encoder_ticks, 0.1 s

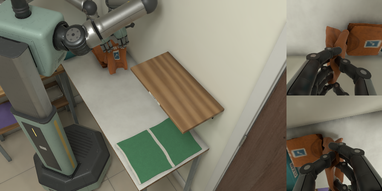R joints 115 45 -128 123 -67 -4 -64, 470 -263 984, 13 -9 -99, -69 -73 -2, 1, tips 0 -5 144, 23 -3 144, 0 14 148, -23 2 145. L joints 95 -13 -100 95 -72 -10 66, 399 -194 981, 19 -16 -97, 68 74 1, 5, tips 0 9 144, 23 6 143, 0 -13 147, -23 -2 146. Torso joints 802. Base. Camera -722 -837 2130, 59 21 -78, 35 -94 1
3359,2563,594,3443,1283,2002,1321,1,0,-5,144,23,-3,144,0,14,148,-23,2,145,3132,1897,906,3132,1223,1938,2794,5,0,9,144,23,6,143,0,-13,147,-23,-2,146,802,0,0,2048

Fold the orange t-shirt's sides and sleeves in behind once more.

3345,2556,588,3431,1294,1992,1274,0,0,5,138,23,-3,144,0,3,144,-23,-1,144,3117,1886,900,3119,1223,1923,2834,0,0,0,140,23,7,143,0,-6,144,-23,2,144,802,0,0,2048
